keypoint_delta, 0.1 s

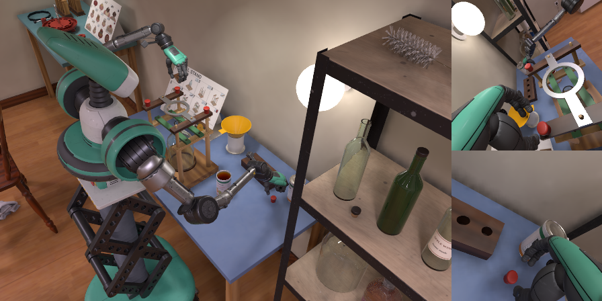R 221 1253 1162, 0 100 0, 92 0 39, 42, tips 15 19 124, 23 75 125, 6 75 125, -10 40 66, -21 39 59. L -213 899 1513, -1 100 0, -80 -1 61, 36, tips 15 -21 124, 24 -72 125, 7 -73 125, -10 -40 66, -21 -40 59. Base. Camera 2045, 0 66 75, 100 -1 0

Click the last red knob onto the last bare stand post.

R499516501497501498505501502t500500500r500500500l500500500 L500500500504500497497500503t500501500i500501500m500500500r500500500l500500500
